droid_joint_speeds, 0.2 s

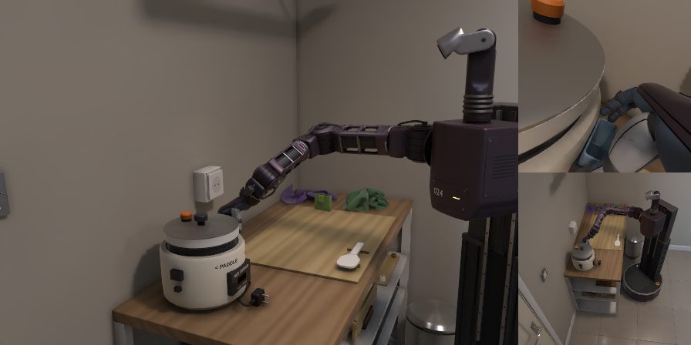R joints 91 60 -109 89 -130 49 -78, 598 -344 127, 25 25 -94, 70 -72 -1, 63, tips 13 2 105, 20 77 105, 6 77 105, -9 34 53, -18 33 49. Torso joints 690. Base. Camera 885 843 588, -31 -93 -22, -95 32 -3

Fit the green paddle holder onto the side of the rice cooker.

[0.15, 0.16, 0.04, 0.16, 0.12, 0.12, -0.17, 0.22, 0.000, 0.000, 0.000, 0.000, 0.000, 0.000, 0.000, 0.000, 0.000, 0.000, 0.000, 0.005, -0.001, -0.002, 0.005, 0.000, 0.000, 0.000, 0.00]
